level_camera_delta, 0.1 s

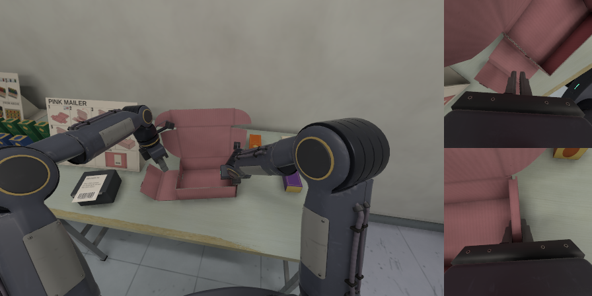R 48 588 490, -3 88 48, 100 0 6, 13. L -221 505 465, 16 99 -2, 63 -11 -77, 7. Base. Camera 610, 0 66 75, 100 0 0

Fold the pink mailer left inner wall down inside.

R501505502502500500497 L474499499493457497494 B500500500
